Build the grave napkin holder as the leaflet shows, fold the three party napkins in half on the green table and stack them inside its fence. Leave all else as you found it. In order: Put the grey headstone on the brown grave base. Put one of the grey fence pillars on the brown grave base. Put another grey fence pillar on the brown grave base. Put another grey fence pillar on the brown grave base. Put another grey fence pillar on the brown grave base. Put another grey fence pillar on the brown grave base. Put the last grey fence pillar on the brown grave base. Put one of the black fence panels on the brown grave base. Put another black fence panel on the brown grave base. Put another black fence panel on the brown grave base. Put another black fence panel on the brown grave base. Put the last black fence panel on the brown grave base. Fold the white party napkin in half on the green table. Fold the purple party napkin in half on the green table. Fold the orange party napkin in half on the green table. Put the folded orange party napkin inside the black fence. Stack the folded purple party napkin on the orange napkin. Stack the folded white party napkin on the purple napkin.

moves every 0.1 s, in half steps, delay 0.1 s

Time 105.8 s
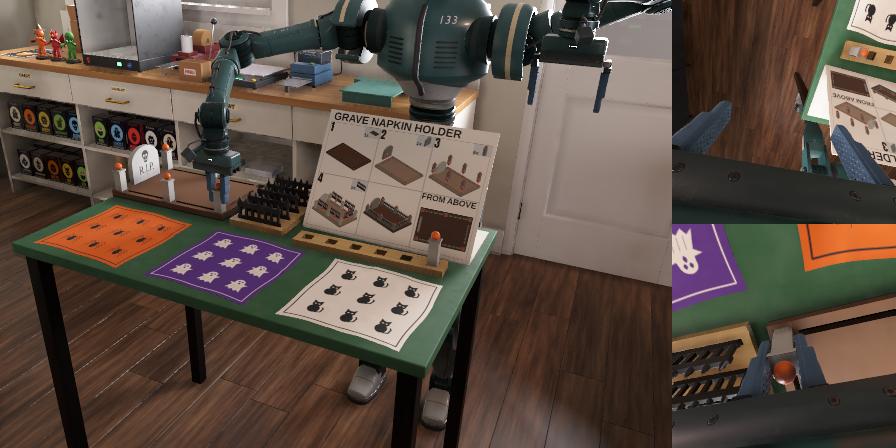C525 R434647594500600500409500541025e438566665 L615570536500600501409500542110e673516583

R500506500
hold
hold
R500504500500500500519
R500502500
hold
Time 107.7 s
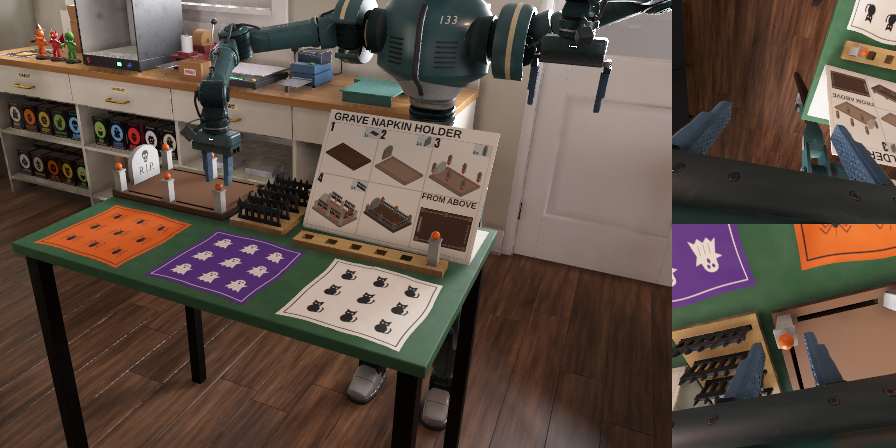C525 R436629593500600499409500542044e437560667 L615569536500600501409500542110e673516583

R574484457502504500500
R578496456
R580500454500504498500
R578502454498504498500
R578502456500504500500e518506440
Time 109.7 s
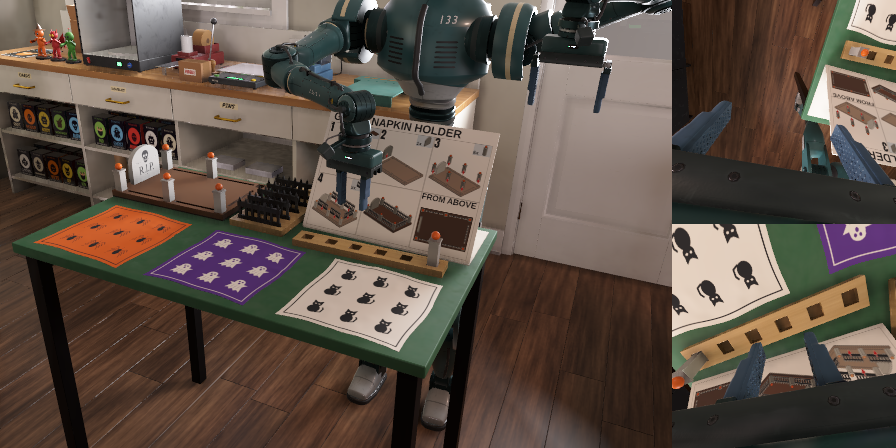C525 R520627546500600501416499555044e479566605 L615570536500600501409500542110e673516583

R567500462
R553500470500502500500
R533500481
R518500489
R507500495
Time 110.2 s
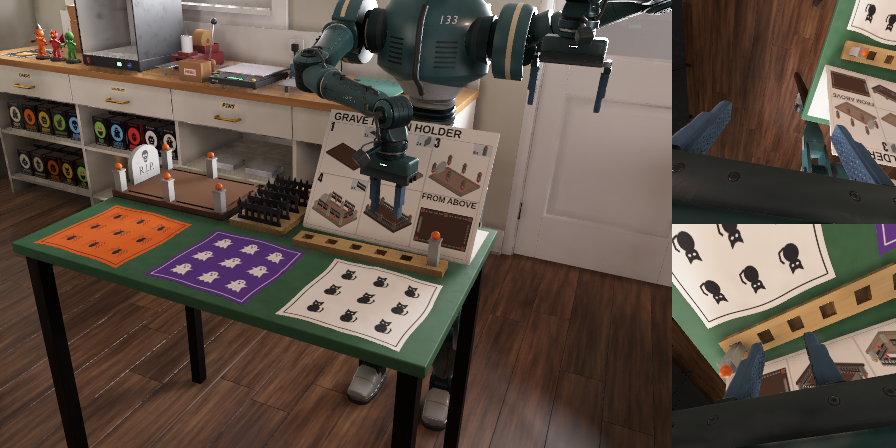C525 R534627538500600501417499556044e493566600 L615570536500600501409500542110e673516583

hold
hold
R500500500
B500500501
B500500511
B500500528
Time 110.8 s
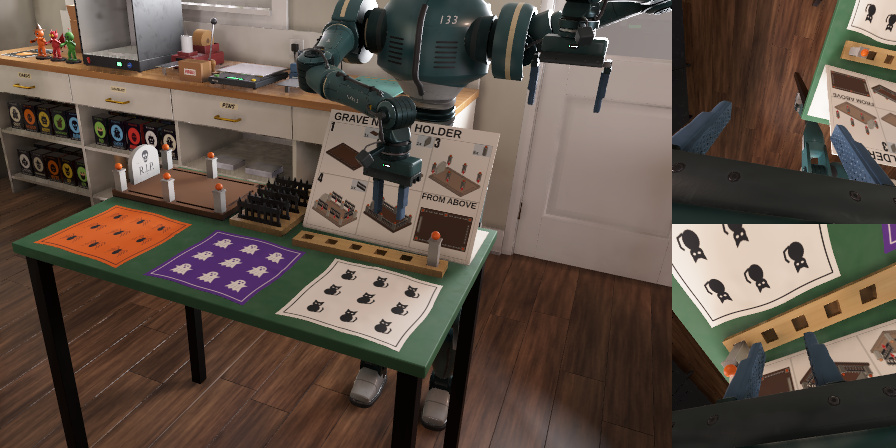C525 R536627537500600500417500556044e494566599 L616569537500600501409500541110e674516584

R502500500 B500500545
B500500554
B500500553
B500500543
B500500525
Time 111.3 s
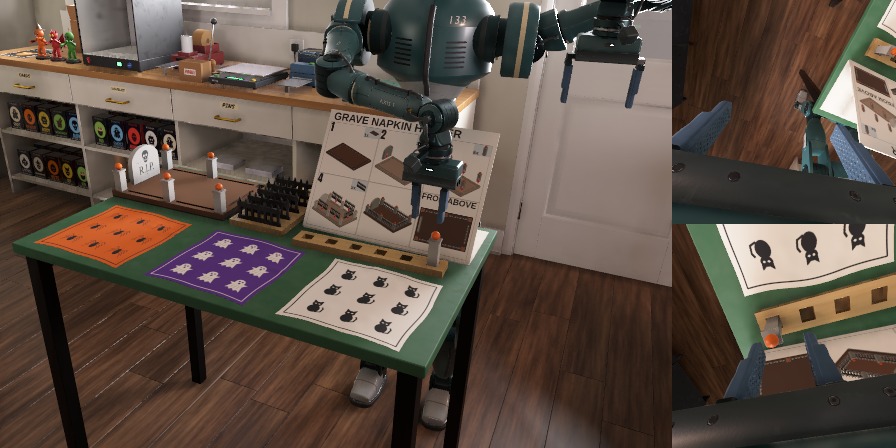C525 R559627533500600500408500540044e506566586 L638570547500600501403500524110e686516604

hold
hold
hold
hold
hold
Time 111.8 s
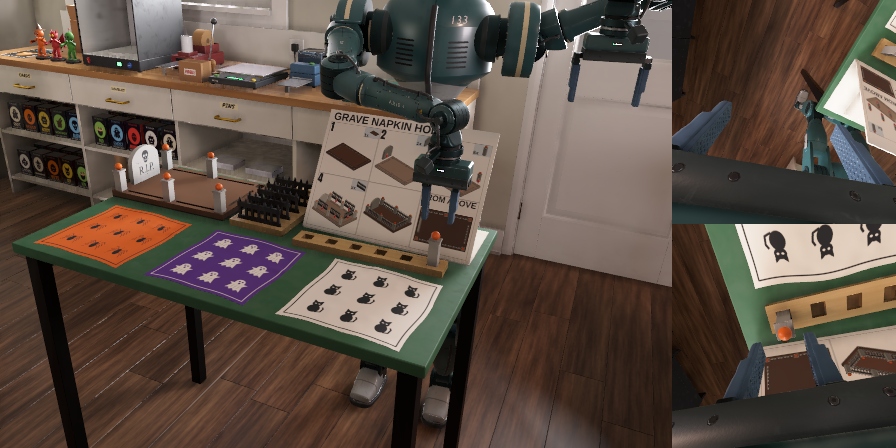C525 R560627533500600500408500539044e507566585 L639570548500600501403500523110e687516605

R500506500
R500512500
R500524502
R500534502
R500540502
R498540502
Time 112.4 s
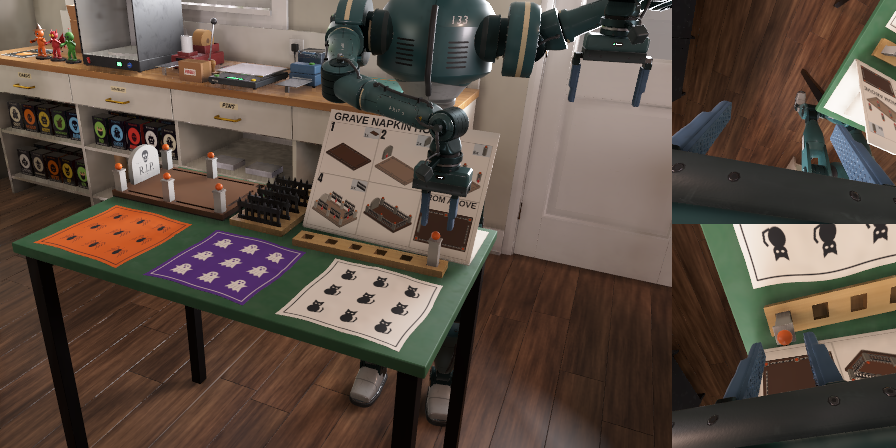C525 R560633533500600500408500539044e508570586 L639570548500600501403500523110e687516605

R500540502
R500538500
R500538500
R500536500
R500528500
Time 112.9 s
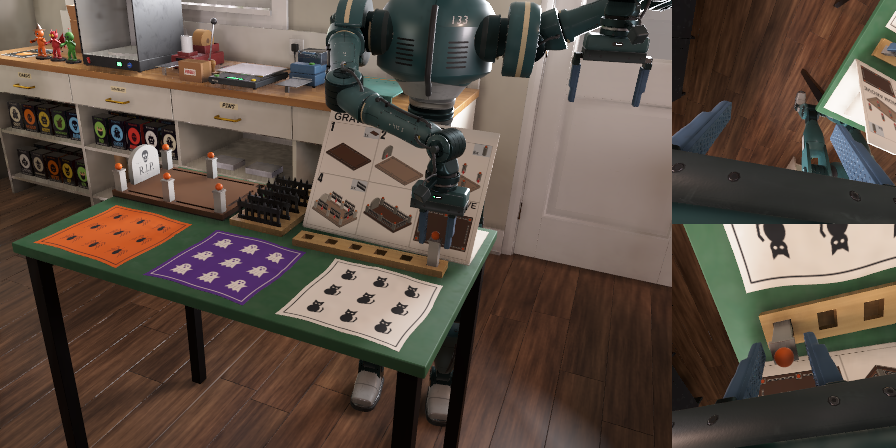C525 R560644533500600500408500539044e511575588 L639570548500600501403500523110e687516605

R500518500
hold
hold
hold
R498500500500502500460
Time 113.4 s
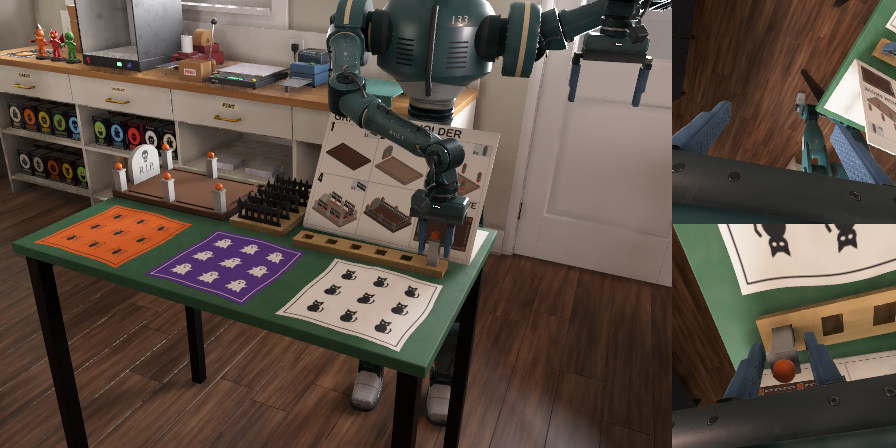C525 R560647533500600500408500539044e511576588 L639569548500600501403500523110e687516605

R500500500500502500460
R500500500500500500460
R500500500500498500467
hold
hold
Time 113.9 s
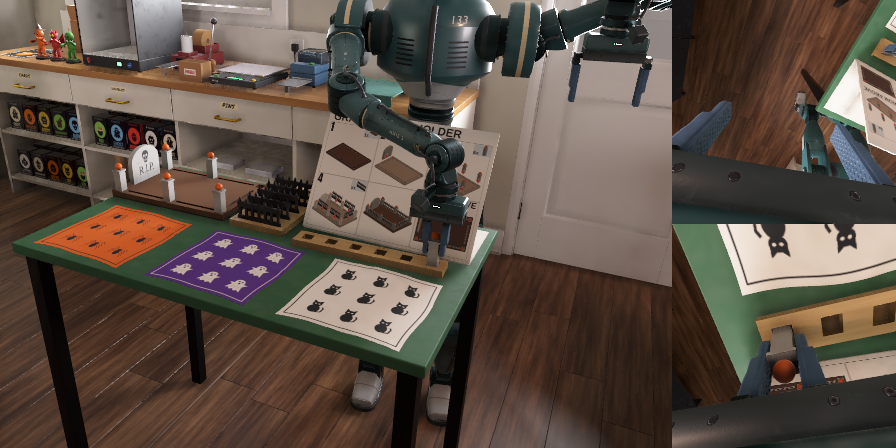C525 R560647533500600500408500539025e511576588 L639570548500600501403500523110e687516605

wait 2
R500494500
R500484500
R500470500
R500456500500502500500e485474494
R500444498e485468492
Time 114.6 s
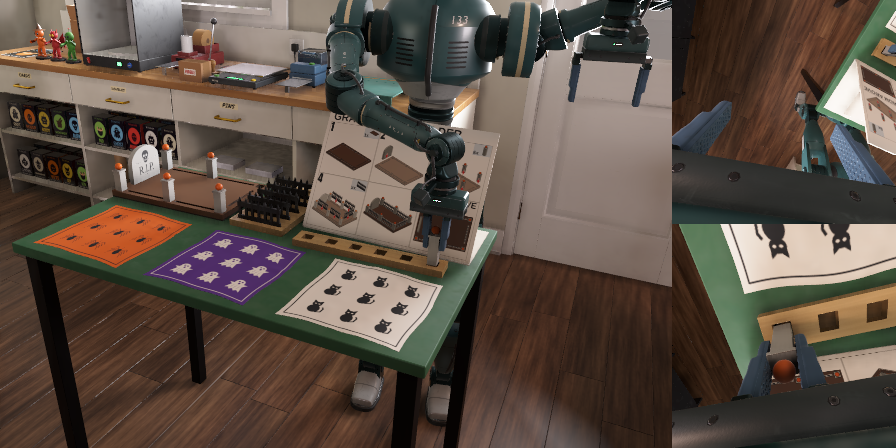C525 R560641533500600500408500539025e509573587 L639570548500600501403500523110e687516605

R502440500e485466494
R502444500
R500450500500500500500
R500464498
R500480500
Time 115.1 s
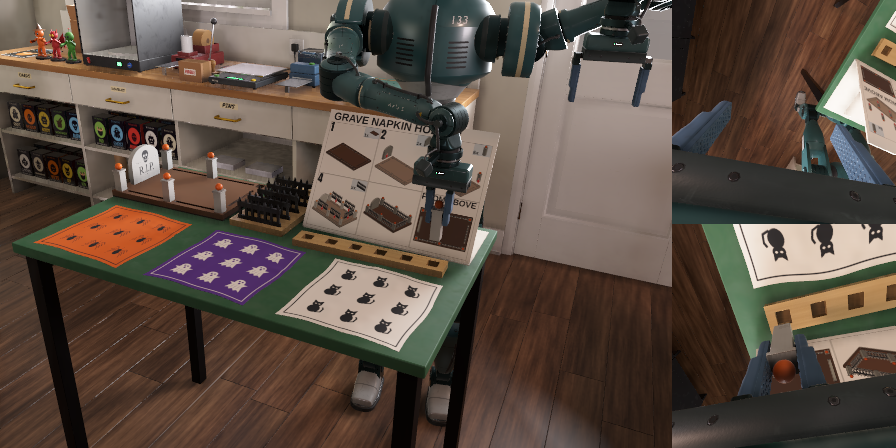C525 R560627533500600500408500540025e506566586 L639569548500600501403500523110e687516605

R500492500
R500496500
hold
hold
hold
B499496497
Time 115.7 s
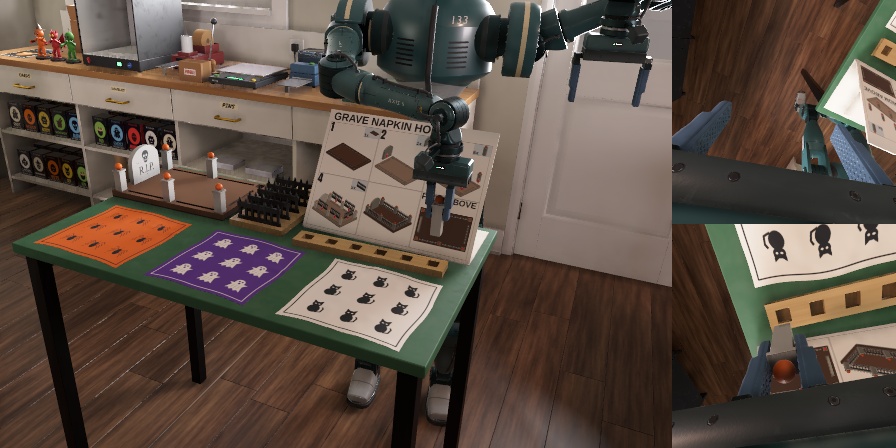C525 R560626533500600500408500540025e506566585 L639570548500600501403500523110e687516605

B497490492
B494483486
B491477481
B489472477
B488469473
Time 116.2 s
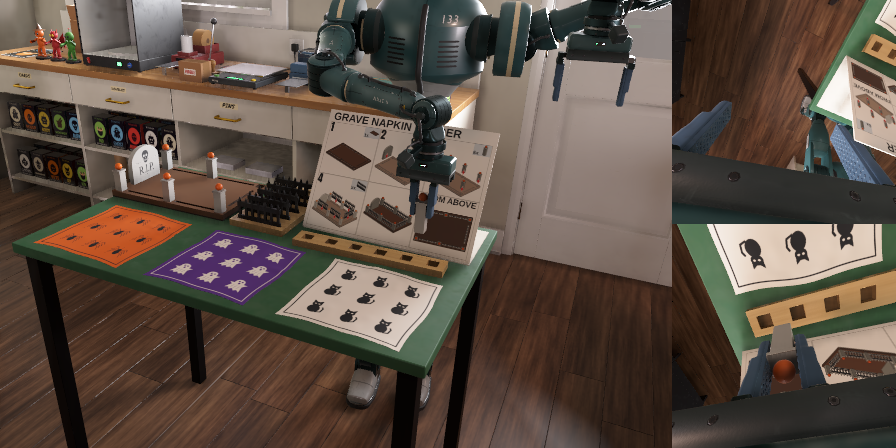C525 R547626539500600500410500544025e494566595 L627570549500600501404500528110e675516605

B487467472
B487466471
B488467472
B489470474
B490474478
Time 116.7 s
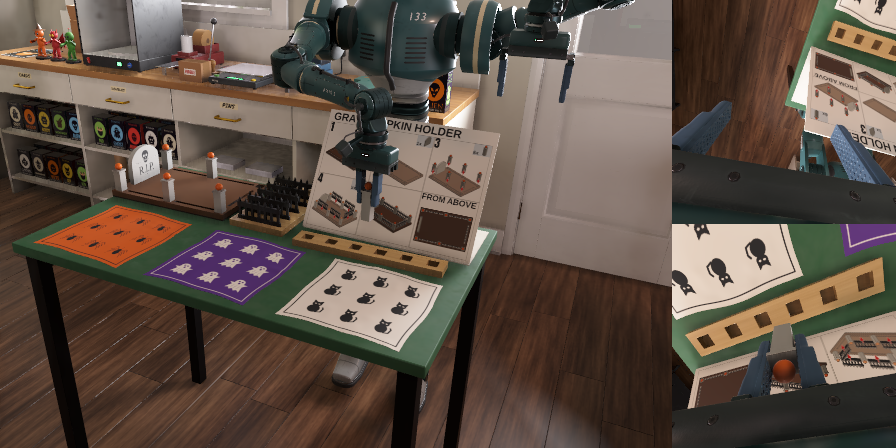C525 R519626553500600500415500553025e472566614 L599569555500600501407500538110e653516605

B492479482
B494485487
B497492493
hold
hold
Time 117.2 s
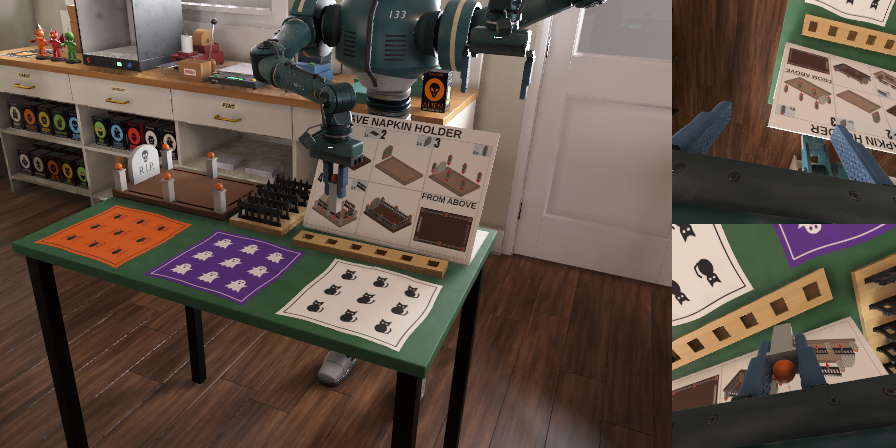C525 R506626561500600500418500557025e464566623 L586569559500600501409500542110e645516606

hold
hold
hold
R495500503
R487500508
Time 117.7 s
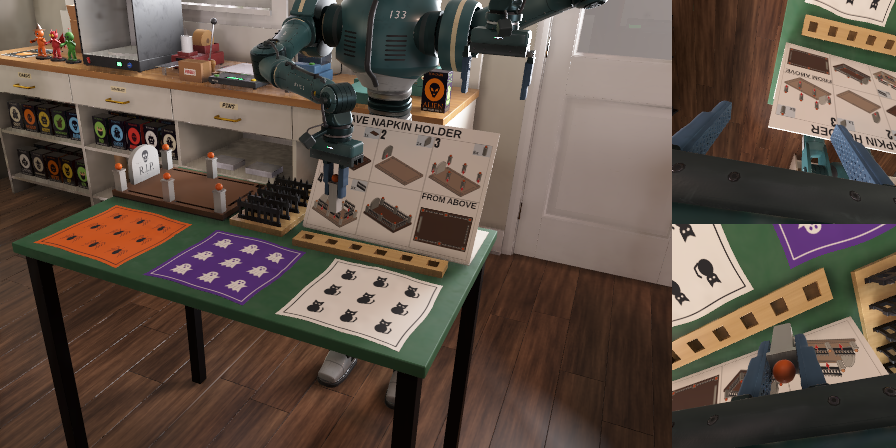C525 R506626561500600500418500557025e464566623 L587569559500600501409500542110e645516606

R473500518500498500500
R457500528
R441500537500496498500
R430500546502494498500
R425500549502494500500
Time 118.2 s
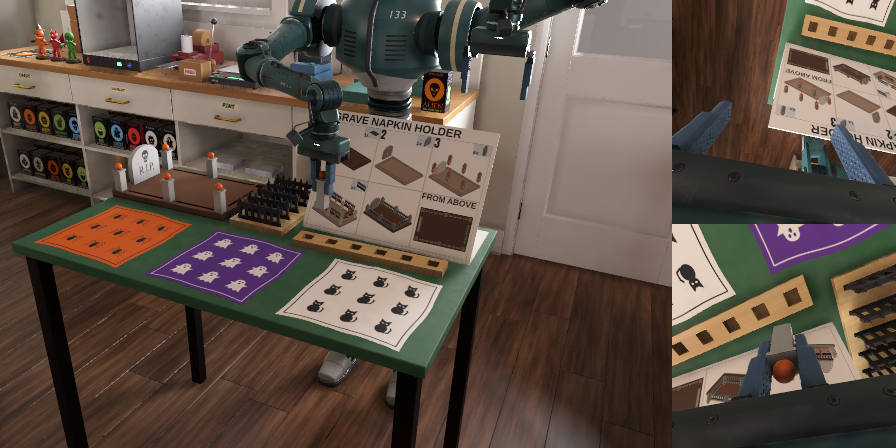C525 R495626568500600500417501555025e448567630 L587570559500600501409500542110e645516606

R425500549502496500500e428494547
R425500549500496500500e431492550
R425500549500494500500e435494555
R429502554502494500500e440496557
R434500558502494500500
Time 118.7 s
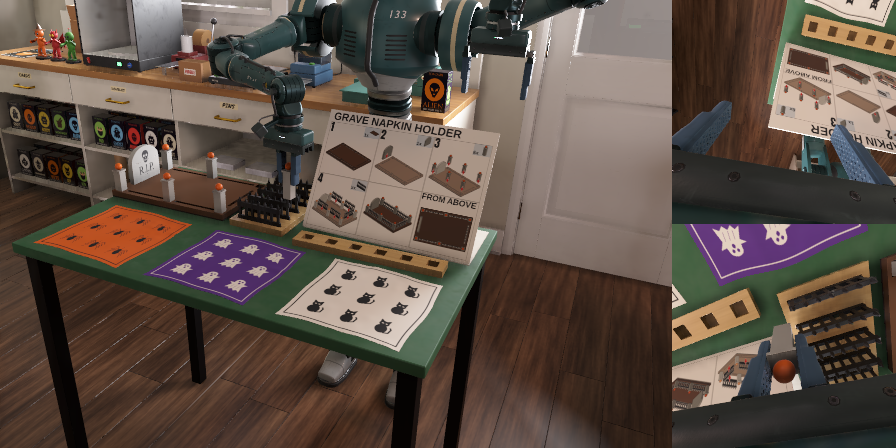C525 R475626581500600500414500551025e430566644 L587570559500600501409500542110e645516606

R451500569
R463500579500496500500
R475498583500494500500
R478498586
R480500588502496500500
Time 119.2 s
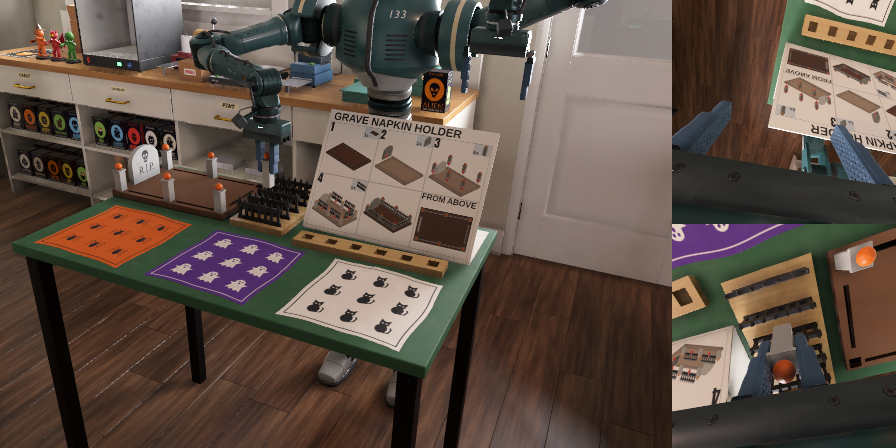C525 R464626601500600499412500547025e417565663 L587570559500600501409500542110e645516606

R480500588502496500500
R480500586502496498500e472486577
R480500586502496498500
R480500586500496500500
R481504584500496500500
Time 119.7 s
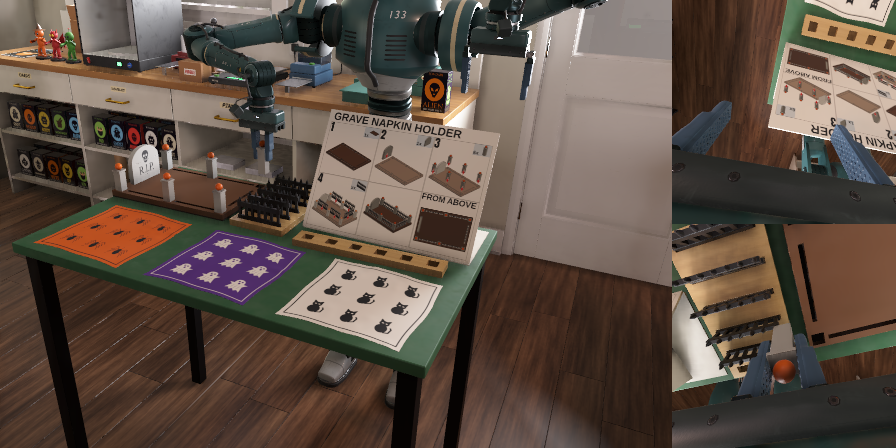C525 R458626625500600500410500543025e409562685 L587570559500600501409500542110e645516606

R483526570502496500500
R488552553502496500500
R494560527
R498554510
R500538500
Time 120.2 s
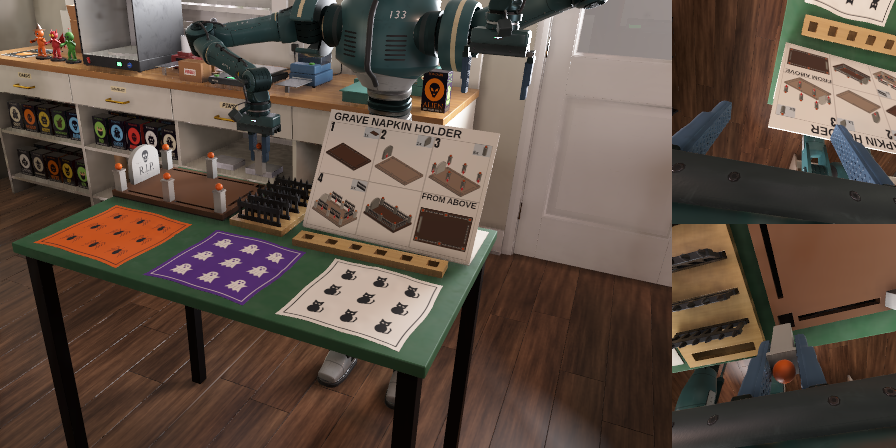C525 R454637639500600500409500541025e409565696 L586569559500600501409500542110e645516606

R500522498
R500510500
hold
hold
hold
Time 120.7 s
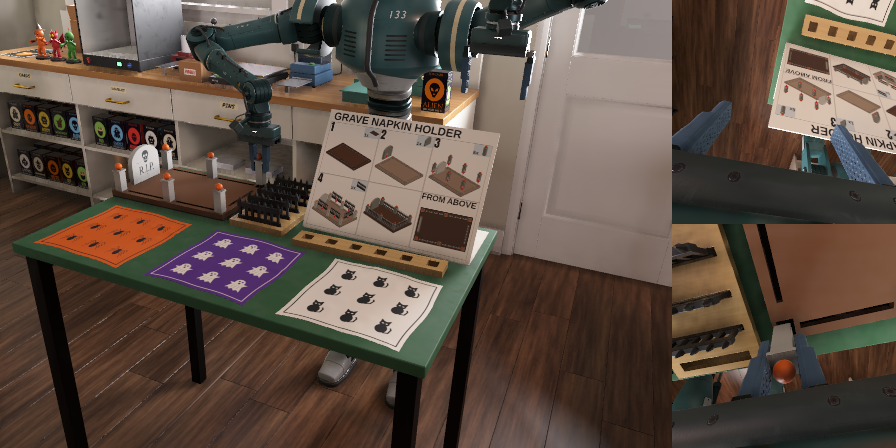C525 R454641639500600500409500541025e409566695 L587570559500600501409500542110e645516606

hold
hold
R500500498
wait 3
R498502502
R495506503
R495508503
R496508501
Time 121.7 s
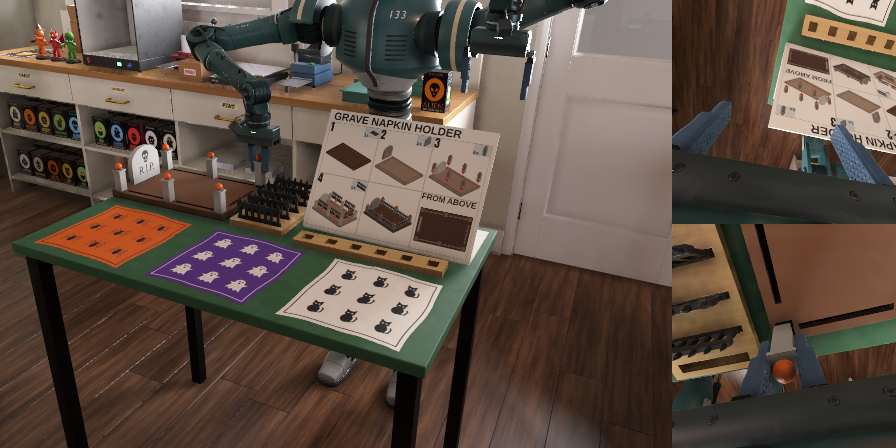C525 R454642639500600500409500541025e409566695 L587569559500600501409500542110e645516606

R498508502
R500506502
R500506500
R500508500
R500510500
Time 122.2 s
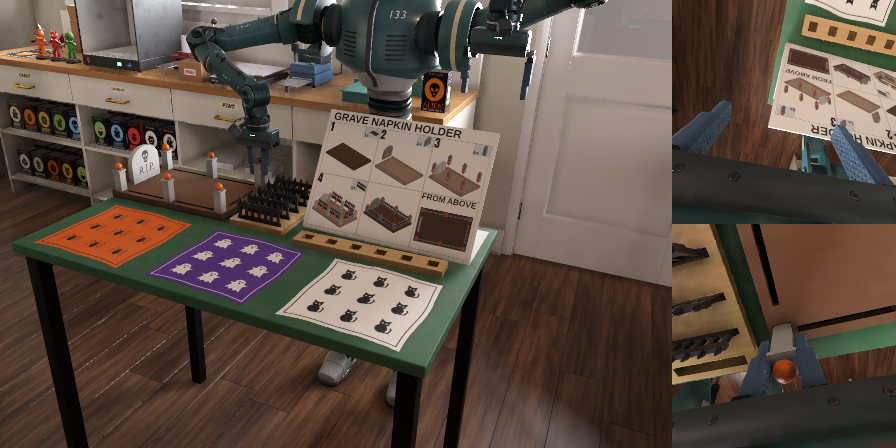C525 R453644639500600500409500541025e409567696 L587569559500600501409500542110e645516606

R500510500
R500512500
R500512500
R500508500
R500506500
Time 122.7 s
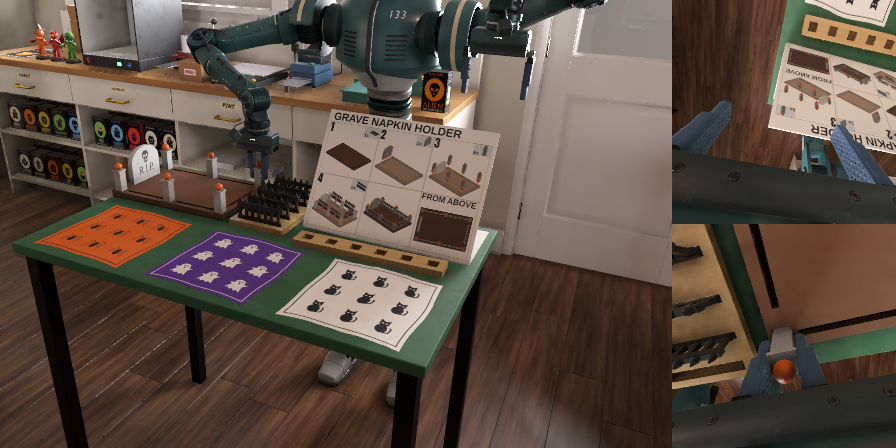C525 R453647639500600500409500541025e410568695 L587569559500600501409500542110e645516606

hold
hold
R500504500500500500519
R500502500
hold
hold
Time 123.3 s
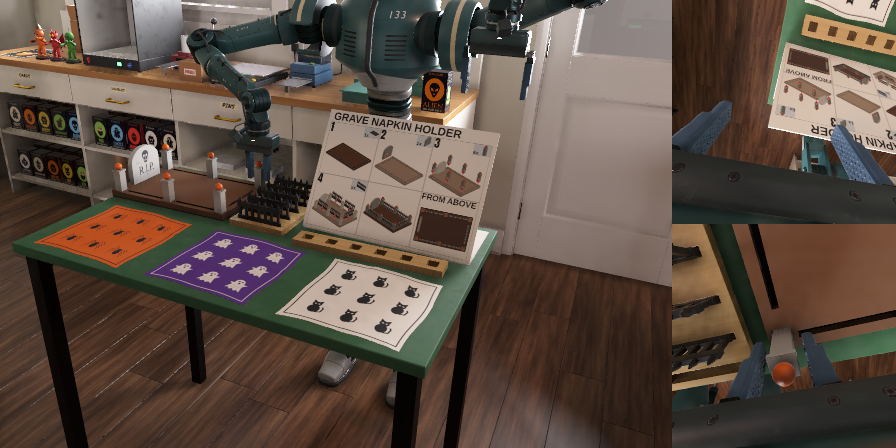C525 R453647639500600500409500541044e410568695 L586570559500600501409500542110e645516606

R500498500
hold
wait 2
R500490500
R500478500
R500460500e495478505
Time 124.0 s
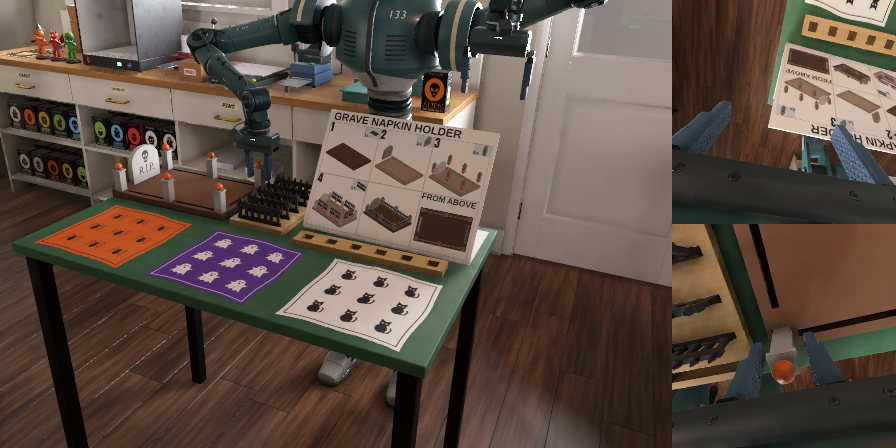C525 R453646639500600500409500541044e409567695 L587569559500600501409500542110e645516606

R500444498500500500484
R505436497500498500500
R509438493500492500500
R509460493500480500500
R509484491500470500500
